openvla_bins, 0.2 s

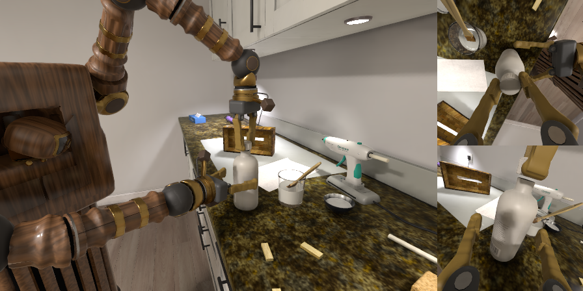R 54 94 613, 70 -11 71, 72 18 -67, 100. L 76 -7 603, 4 95 30, -66 25 -70, 33. Camera 378, -4 -95 -30

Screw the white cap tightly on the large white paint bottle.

128 128 128 128 128 128 255 128 134 130 128 128 128 51
